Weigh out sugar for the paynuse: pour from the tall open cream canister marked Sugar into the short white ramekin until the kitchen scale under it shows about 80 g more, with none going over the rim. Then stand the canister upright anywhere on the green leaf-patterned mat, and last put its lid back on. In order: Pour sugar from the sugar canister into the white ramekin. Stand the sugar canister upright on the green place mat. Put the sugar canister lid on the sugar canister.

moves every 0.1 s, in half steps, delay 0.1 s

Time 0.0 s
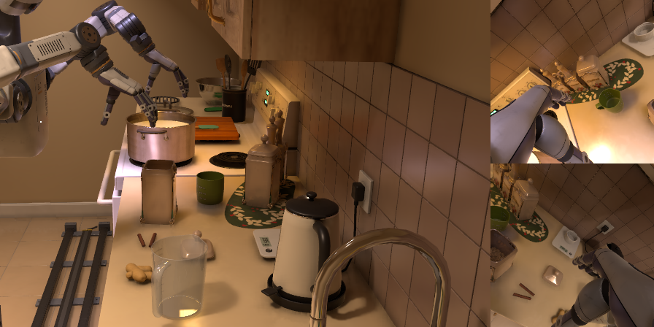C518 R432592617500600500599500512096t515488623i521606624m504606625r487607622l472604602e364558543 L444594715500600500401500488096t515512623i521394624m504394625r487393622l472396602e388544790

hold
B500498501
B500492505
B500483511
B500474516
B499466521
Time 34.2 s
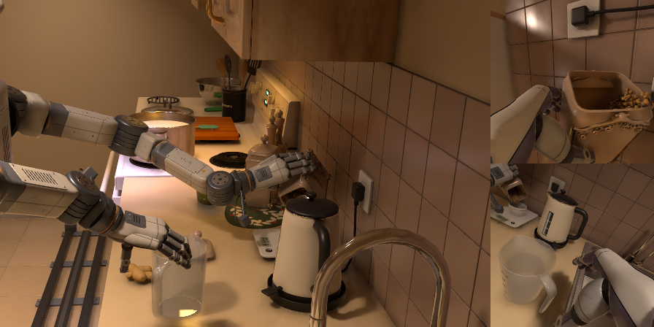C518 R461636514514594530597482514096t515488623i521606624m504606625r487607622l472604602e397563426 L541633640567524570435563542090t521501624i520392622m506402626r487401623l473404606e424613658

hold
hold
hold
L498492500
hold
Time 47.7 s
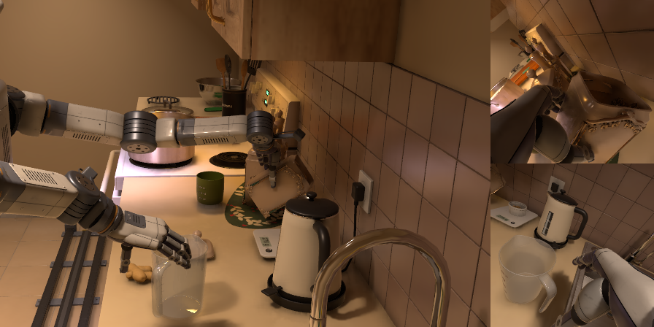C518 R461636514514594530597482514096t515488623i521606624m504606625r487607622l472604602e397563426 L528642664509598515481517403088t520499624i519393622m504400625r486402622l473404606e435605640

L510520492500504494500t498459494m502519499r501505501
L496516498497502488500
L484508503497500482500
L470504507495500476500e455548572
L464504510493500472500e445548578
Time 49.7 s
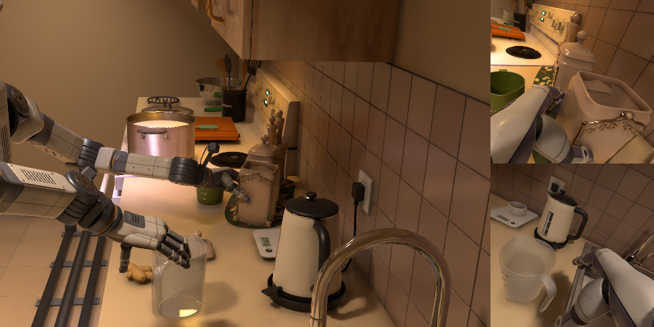C518 R461635513514594530597481514096t515488623i521606624m504606625r487607622l472604602e397563426 L508656668581558499491510401088t518499624i518393622m505399625r486401622l473404606e390634674

L492504502498500490500
hold
hold
hold
hold
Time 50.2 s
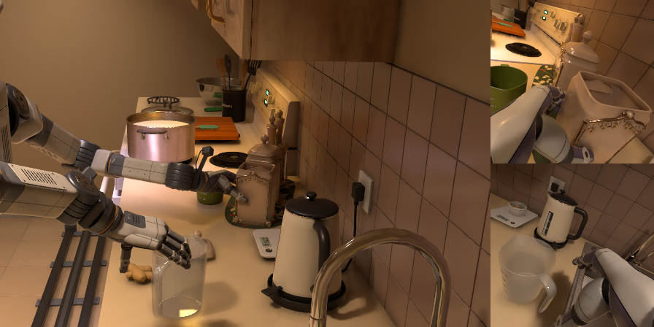C518 R461636513514594530597482514096t515488623i521606624m504606625r487607622l472604602e397563426 L507657668585552498492510401088t519499624i518393622m505399625r486401622l473404606e387635674

L498498500
L498500502
hold
hold
hold
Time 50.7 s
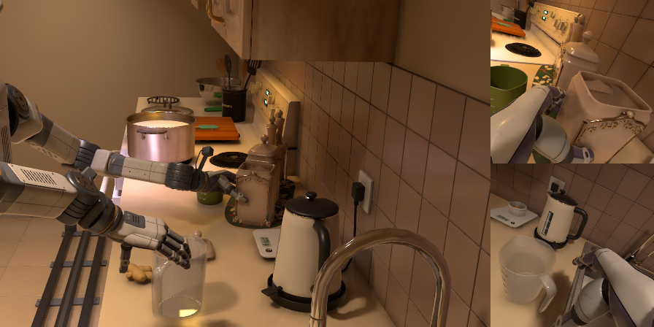C518 R461636513514594530597481514096t515488623i521606624m504606625r487607622l472604602e397563426 L507657668585552498492510401088t520499624i518393622m505400625r486401622l473404606e387635674

hold
hold
L500500500t500476499i500507502m501512500r500503501
L500500500500498500500t500496500i500501500m500502500r500501500l500499500
Lt500502500i500498499m500498500r500498500l500498499
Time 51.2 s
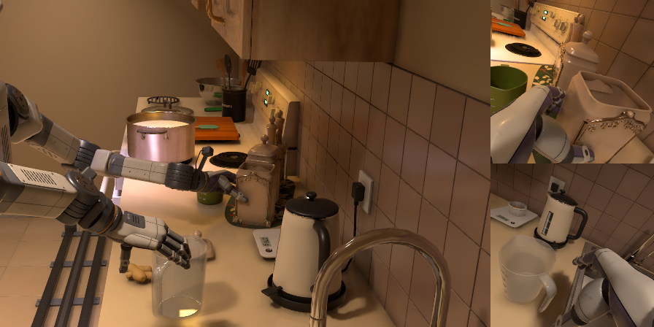C518 R461635513514594530597481514096t515488623i521606624m504606625r487607622l472604602e397563426 L507657668585552498492510401088t520499624i519393622m505399625r486401622l473404606e387635674

Lt500504500i500496498m500496500r500496500l500497498
Lt499509499i500491494m500492498r500492499l500492496
Lt498523493i501480486m500486493r501483493l500487492
Lt498522491i501484489m500485492r501487494l499484489
L500502500t499515493i502490493m499491495r501491495
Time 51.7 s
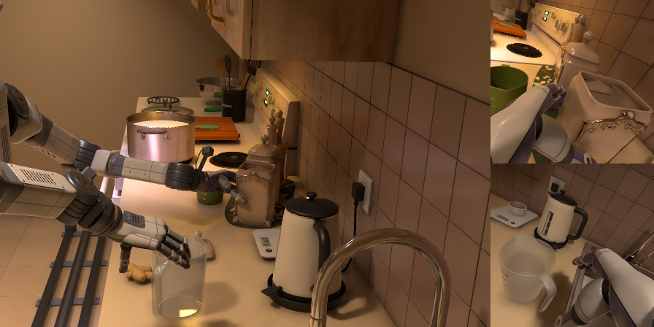C518 R461635513514594530597481514096t515488623i521606624m504606625r487607622l472604602e397563426 L507657668585552499492510401096t519511623i519382616m505390623r486392620l472395602e388635674

Lt496504496i501500501r501495497
Lt497500499i501505505
Li500508507
Li500507506
L498496500i500504502m500499499r500499499l500499499
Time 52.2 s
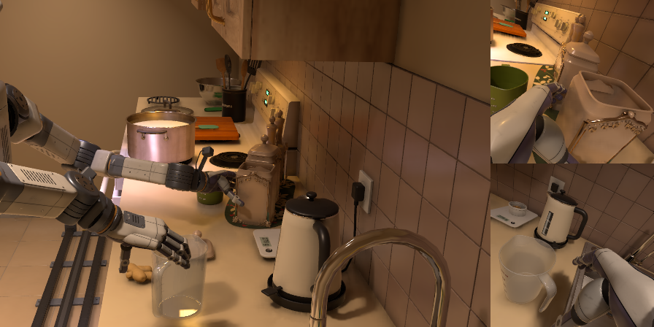C518 R461635513514594530597481514096t515488623i521606624m504606625r487607622l472604602e397563426 L507657668585552499492510401096t515525616i521379615m504381618r488381614l472385594e388635674

L498486500
L496470502t500501499i500499499m500498499r500498499l500498498
L492452502m500499499
L490438502500502502500t500502498i500498499m500499499r500498499l500497497e497470522
L488430503504508506500m500499499r500499499e495460530
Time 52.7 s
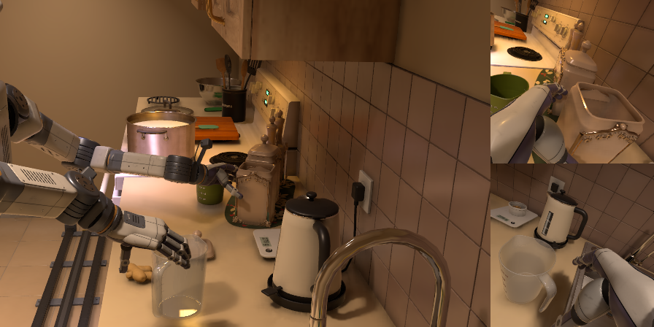C518 R461635513514594530597481514096t515488623i521606624m504606625r487607622l472604602e397563426 L506650669585553499492510401096t515526615i521380615m504380617r488379613l472385594e387634675

L486422505506512510500e492450536
L482418507511518514500
L484418507513522517500
L490436504515526521500
L498454502515526521500
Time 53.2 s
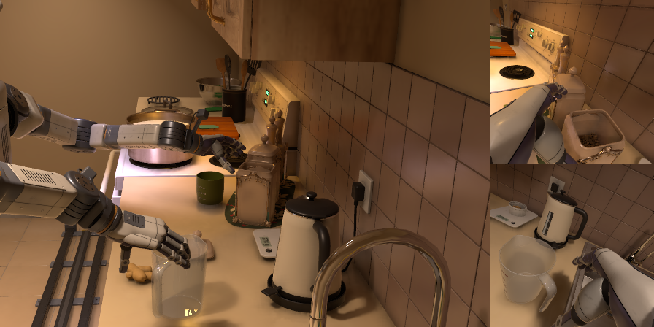C518 R461635513514594530597481514096t515488623i521606624m504606625r487607622l472604602e397563426 L502631670578562492477516404096t515526615i521379615m504379616r488378612l472384593e385621684

L508474500515528523500
L514486499515528523500
L516490499517528523500
L516490497517528523500
L516488495517528523500
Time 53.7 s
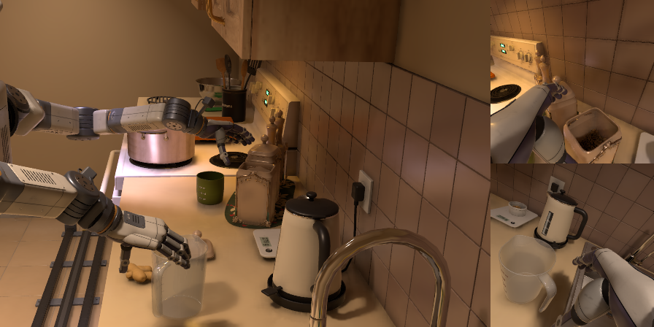C518 R461635513514594530597481514096t515488623i521606624m504606625r487607622l472604602e397563426 L504626669560578485451521415096t515526615i521379615m504379616r488378612l472384593e386613687

L516490495517528523500
L516490495517528523500
L516490495515528523500
L516490495515528523500
L516492495517528523500
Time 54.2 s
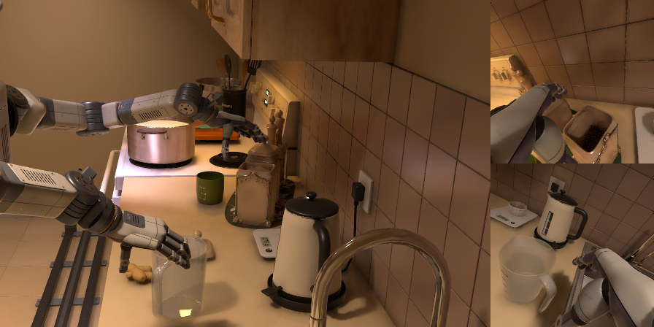C518 R461635513514594530597481514096t515488623i521606624m504606625r487607622l472604602e397563426 L507624668538591484428519434096t515526615i521379615m504379616r488378612l472384593e393609685

L516490495517528521500
L516490493517528521500
L516492493517528523500
L516492495517528523500
L516492495517528523500
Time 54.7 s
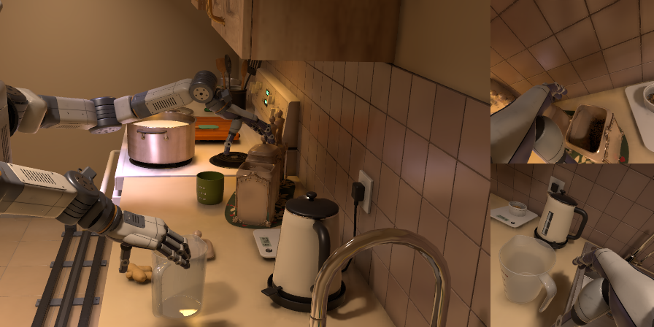C518 R461635513514594530597481514096t515488623i521606624m504606625r487607622l472604602e397563426 L510622667515598491411510457096t515526615i521379615m504379616r488378612l472384593e403605681

L514492493515526521500
L510494494511520516500
L506496498508512510500
hold
hold
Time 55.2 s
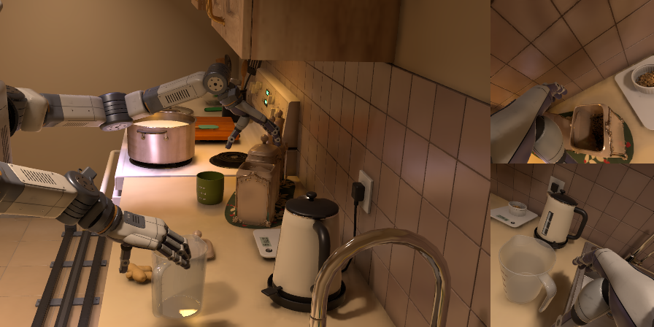C518 R461635513514594530597481514096t515488623i521606624m504606625r487607622l472604602e397563426 L512620666500600500404500473096t515526615i521379615m504379616r488378612l472384593e412600676

L500500500
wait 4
L502502500
hold
hold
hold
L496502494500504500500t500501500i500501501m500501501r500501500
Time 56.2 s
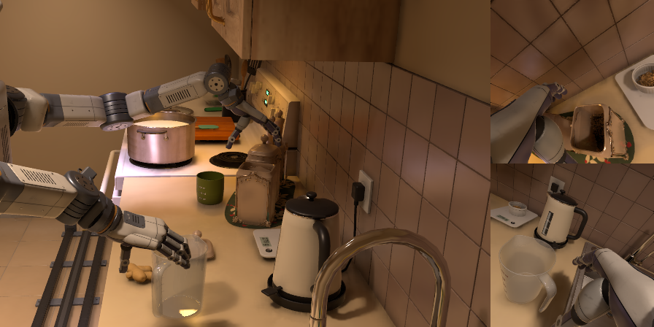C518 R461635513514594530597481514096t515488623i521606624m504606625r487607622l472604602e397563426 L512621666500600500404500473096t515526615i521379615m504379616r488378612l472384593e412600675

L491504486500508500500t500500501r500503502l499500500e490498508
L483506475500516500500t500496502i500502501
L474508465500522500500t500498501i500505503m500505503r500504503l500503502
L466512451500530500500t500496502i500502501m500501500
L461514442500536500500t500494503i500504502m500502501r500505503l500502502
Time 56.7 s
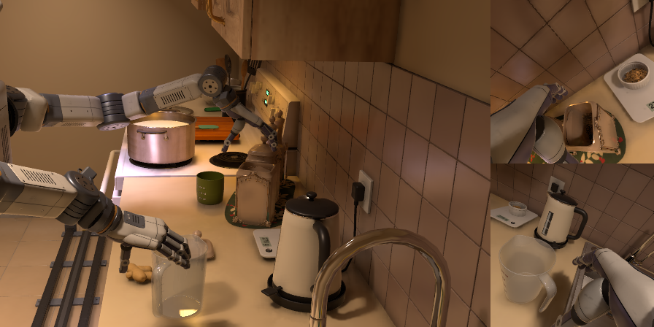C518 R461635513514594530597481514096t515488623i521606624m504606625r487607622l472604602e397563426 L509622662500600500401500483096t515524616i521382616m504380617r488381614l472386595e409601677

L459516438500538500500t500501500i500504503m500504503r500504503l499501500
L459516438498538502500t500499501m500504503r500504503l499503502
L459516440498538502500t500499501i500503502m500505503r500504503
L457518436500540500500t500493504i500505503m500505503r500505503l500505504
L457520438500540500500t500491505i500505503m500505503r500506503
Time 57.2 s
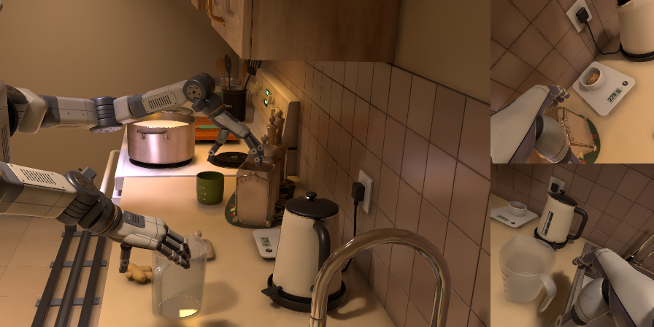C518 R461635513514594530597481514096t515488623i521606624m504606625r487607622l472604602e397563426 L499626646500600500401500516096t515521618i521387620m504386621r488387619l472392599e404604681

L457526438498540500500i500509505m500510504r500506502l500504503
L459534438498538500500t500496501i500503501m500501500
L459542438500538502500t500488503i500507503m500504501r500505500l500503502
L459550438500538502500t500491501i500507501m500507500r500505500l500503502
L459554438498538500500t500493501i500509501m500510501r500510500l501508504e490516500
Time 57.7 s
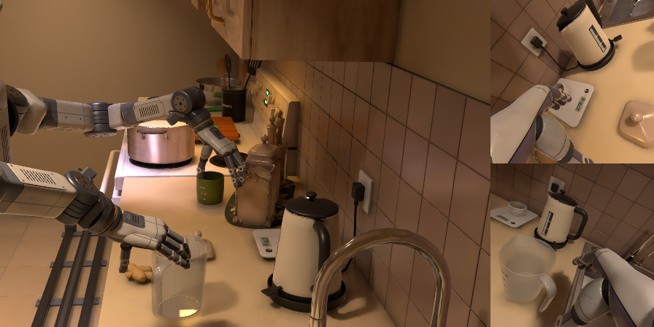C518 R461635513514594530597481514096t515488623i521606624m504606625r487607622l472604602e397563426 L487634628500600501414500552096t515507624i521396625m504394624r488397622l472398603e400608682

L459554438498538500500t500496500i500510500m500513501r500512500l501509504
L459552442500536500500t500490500i501506499m500513501r500512500l501509504
L464546448500532500500t500493500i501509499m500511500r500505500l500507503
L470540455500526500500i500504500m500505500r500505500l500506502
L479528469500518502500t500496500i500505500m500504500r500504500l500504501
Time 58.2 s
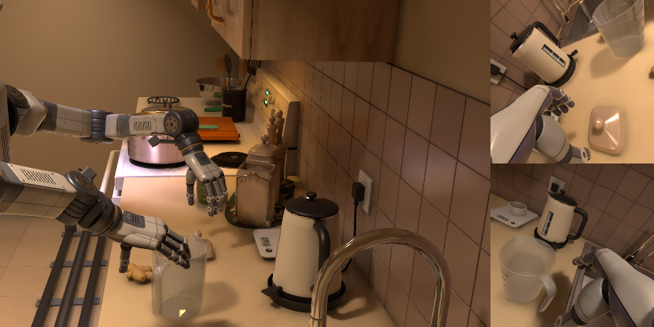C518 R461635513514594530597481514096t515488623i521606624m504606625r487607622l472604602e397563426 L478647613501600500434500575069t515496624i521411625m504413625r488411622l472410609e399613681

L487516483500512500500t500495500m500501500
L494508490498506500500t501485500i500507500m500504500
Lt500497500i500502500m500502500
Lt500489499i500507499m500504499
Lt500506500i500498500m500499500
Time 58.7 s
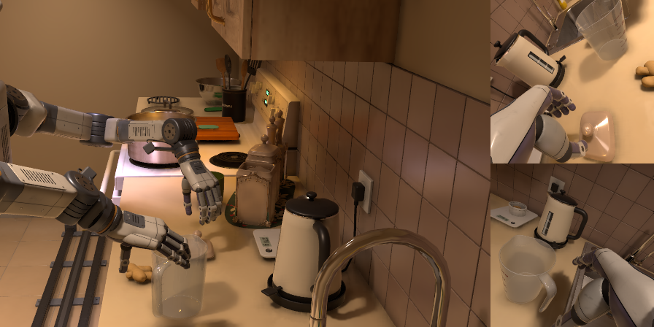C518 R461635513514594530597481514096t515488623i521606624m504606625r487607622l472604602e397563426 L475651610500600500440500580054t515486625i521417625m504416625r488415622l473413609e399616680

Lt500505500i500498500
L500504500t500506500i500497500m500499500r500501500l500501500
L500512500t500502500
L500524498t500496500i500502500m500501500r500503500l500503500
L502536498t500492500i500504500m500502500
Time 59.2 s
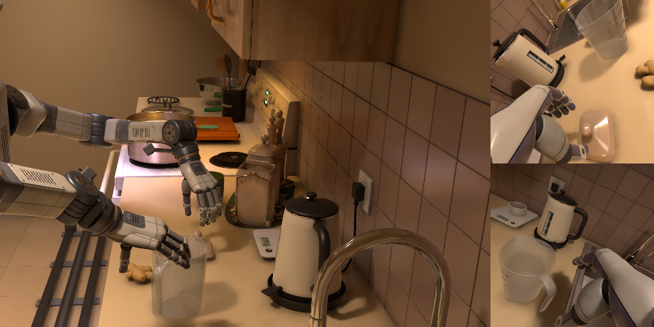C518 R461635513514594530597481514096t515488623i521606624m504606625r487607622l472604602e397563426 L475652610500600500440501580059t515490624i521416625m504416625r488415622l473414609e399616680

L502542498t500498500i500501500m500500501r500504500l500503500
L502542498t500495500i500504500m500502500
L500534498t500499500i500501500m500501500r500503500l500502500
L500528498t500494499i500503500
L500520500t500499500i500501500m500501500
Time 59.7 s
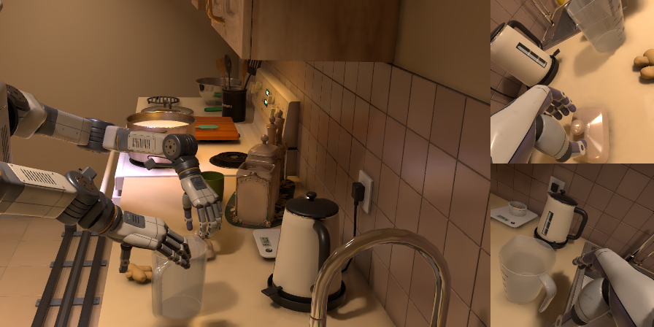C518 R461635513514594530597481514096t515488623i521606624m504606625r487607622l472604602e397563426 L476662609500600500440500580049t515483624i521420625m504418625r488420622l473418610e398619679

L500514500t500503500m500503500
L500508500
Lt500503500
hold
Lt500495500i500505500m500505500r500505500l500503500
Lt500495500
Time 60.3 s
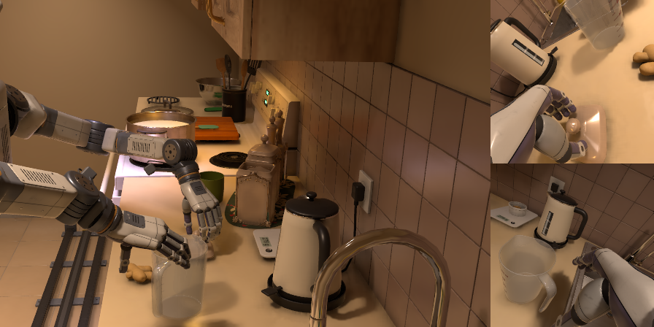C518 R461635513514594530597481514096t515488623i521606624m504606625r487607622l472604602e397563426 L476664609500600500440500580049t515485624i521421625m504421625r488421622l473418610e397621678

Li500505500m500505500r500505500l500504500
Lt500496500i500505500m500505500r500505500l500503500
Li500505500m500505500r499505500l500504500
Lt500496500i500504500m500505500r499505500
Lt500496500i500504500m500505500r500505500l500504500
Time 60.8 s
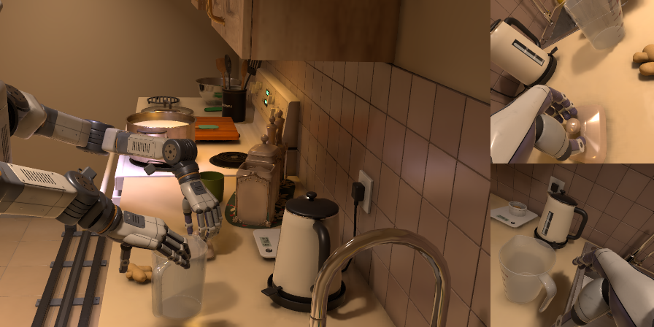C518 R461635513514594530597481514096t515488623i521606624m504606625r487607622l472604602e397563426 L476664609500600500440500580035t515479624i521429625m504429625r488429622l473424610e397621678

Lt500496500i500504500m500505500r500505500l500504500
Lt500496500i500504500m500505500r500505500l500504500
Lt500496500i500505500m500505500r500505500l500504500
Lt500496500i500505500m500505500r500505500l500505500
Lt500496500i500505500m500505500r500505500l500505500
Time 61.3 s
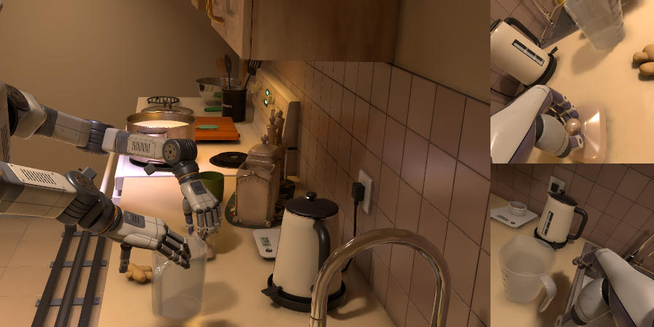C518 R461635513514594530597481514096t515488623i521606624m504606625r487607622l472604602e397563426 L476664609500600500440500580023t515473624i521435625m504436625r487436622l472429610e397621678

Lt499495500i500505500m500501500r500505500l500506500
Lt500497499i500501499m500501499r500504500l500509500
Lt500492498i500503499m500502499
Lt501488496i500505498m500504498
Li500506498
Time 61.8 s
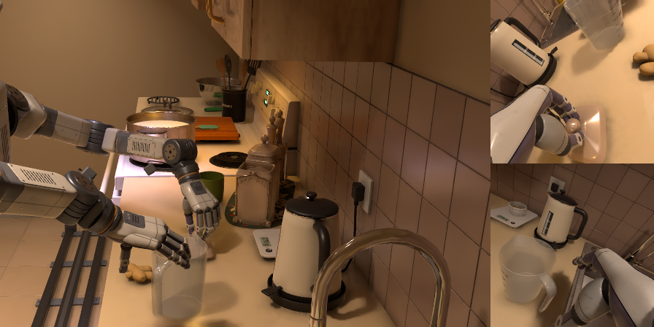C518 R461635513514594530597481514096t515488623i521606624m504606625r487607622l472604602e397563426 L476664609500600500440500580018t515471624i521438625m504438626r487443622l472440610e397621678

L500494500t500492498r500501500l500501500
L500486500t500494499m500504499
L500472500i499505499r500501500
L500464500t500493498
L500458500
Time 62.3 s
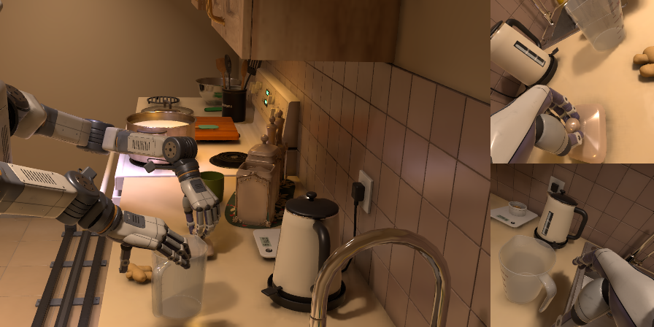C518 R461635513514594530597481514096t515488623i521606624m504606625r487607622l472604602e397563426 L476662609500600500440500580016t515470624i521439625m504439625r487444622l472442610e397620678

L500458500t500492498
L500468500m501504498
L500480500t500494498i500503499m501505498
L500490500
Lt500493498i500504499m500507497r500502500l500502500
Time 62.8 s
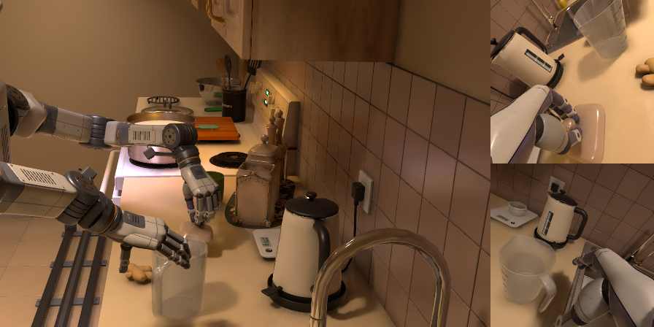C518 R461635513514594530597481514096t515488623i521606624m504606625r487607622l472604602e397563426 L476653609500600500440501580008t516465623i521443624m504440625r487444622l472442610e399617679

Li500503499
hold
hold
L502492508502494500500
L505480518502488500500
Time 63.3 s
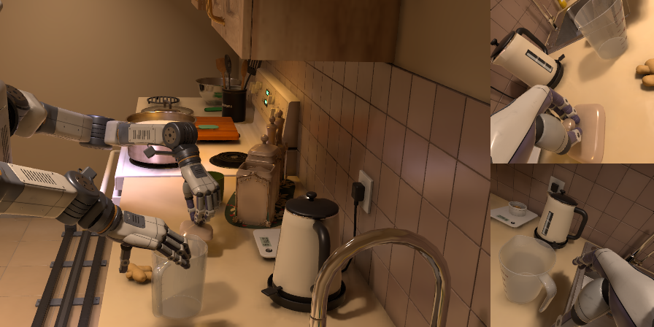C518 R461635513514594530597481514096t515488623i521606624m504606625r487607622l472604602e397563426 L476653609500600500440500580007t516465623i521445624m504440625r487446622l472444610e399617679

L511464534502478498500
L514454543502470498500
L516446553504462498500
L518444555504460498500
L520442557504460496500
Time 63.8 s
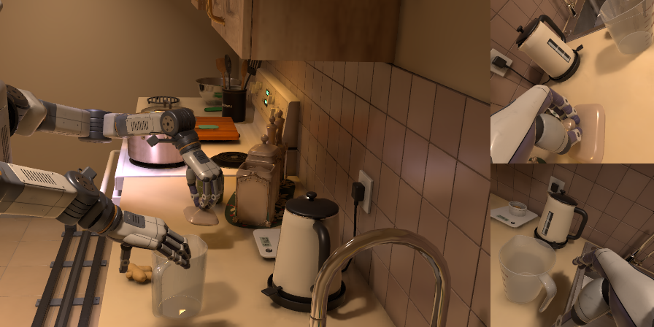C518 R461635513514594530597481514096t515488623i521606624m504606625r487607622l472604602e397563426 L478644618501600502425499566006t516464623i521446623m504440625r487446622l472444610e397612682

L518444555504462498500
L518444555504462498500
L520446555504462498500
L524448557504460498500t499493498i500501500m501508497
L532454557504460498500
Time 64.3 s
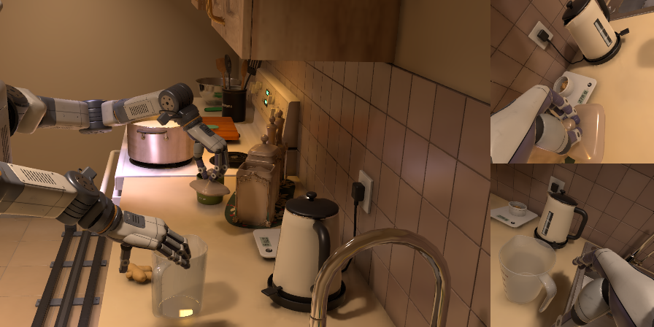C518 R461635513514594530597481514096t515488623i521606624m504606625r487607622l472604602e397563426 L483630633502600505407500536006t516464623i521446623m504440625r487446622l472444610e396606685

L547464558504462496500
L559472558504462496500e531486485
L567478561504462498500e539488478
L573480561504460498500e547486472
L573482561506460498500
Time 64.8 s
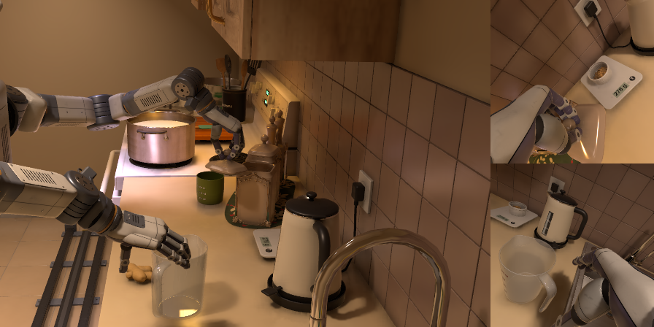C518 R461635513514594530597481514096t515488623i521606624m504606625r487607622l472604602e397563426 L494622646502600508400502505006t516465623i521446624m505441626r487446622l472444610e402603682

L571482559506462498500
L564486555504466498500
L558492550504468496500
L542504536504476498500
L525516519504488498500
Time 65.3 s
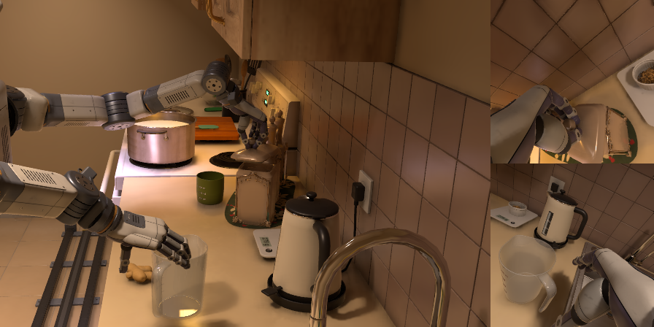C518 R461635513514594530597481514096t515488623i521606624m504606625r487607622l472604602e397563426 L511618662500599511404503472006t516465623i521446624m505441626r487446622l472444610e415599673

L510518508502496498500
L502516502
L500508500
hold
Lm500509496r500501500l501501500
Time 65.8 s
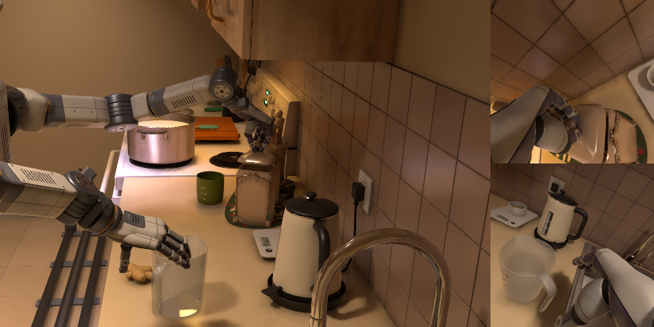C518 R461635513514594530597481514096t515488623i521606624m504606625r487607622l472604602e397563426 L516621666500599513407505464006t516465623i521446624m505441626r487446622l472444610e416600671

hold
hold
L498502500
L498506502
L500512502502498502500
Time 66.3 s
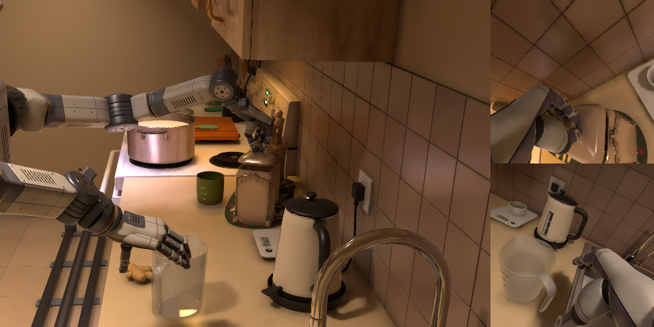C518 R461635513514594530597481514096t515488623i521606624m504606625r487607622l472604602e397563426 L516621666500599513407505465006t516465623i521446624m504441626r487447622l473445610e416600671

L500514502
L500514500
L500512502
L500510500
L500510500
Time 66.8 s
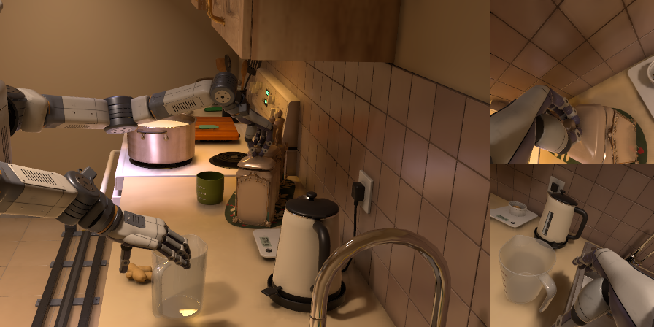C518 R461635513514594530597481514096t515488623i521606624m504606625r487607622l472604602e397563426 L516625666499599514407504464006t516465623i521446624m504441626r487447622l473445610e416602671

L498510500
L498510502t498493499i500502500m500507497
hold
hold
Lt498493498m501509496
